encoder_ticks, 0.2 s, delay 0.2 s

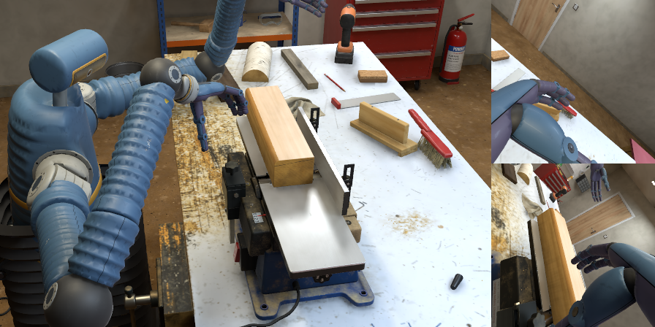R joints -35 103 96 132 107 -73 14, 453 -297 332, 36 0 -93, 66 71 25, 116, tips 15 -27 139, 23 111 142, 6 111 142, -10 112 137. L joints 94 30 -30 105 55 -92 125, 758 113 484, 46 -86 -22, -80 -51 33, 116, tips 15 27 139, 23 -111 142, 6 -111 142, -11 -112 137. Torso joints 237. Camera 317 -1526 1037, 13 83 -55, 99 -16 0
1652,3217,3145,3553,3268,1219,2210,116,15,-27,139,23,111,142,6,111,142,-10,112,137,3117,2392,1712,3242,2677,999,3476,116,15,27,139,23,-111,142,6,-111,142,-11,-112,137,237

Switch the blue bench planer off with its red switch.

1654,3075,3125,3520,3432,1211,1837,116,15,-28,138,23,111,142,6,112,142,-10,112,137,3117,2392,1713,3242,2677,1000,3475,116,15,27,139,23,-111,142,6,-111,142,-11,-111,137,237
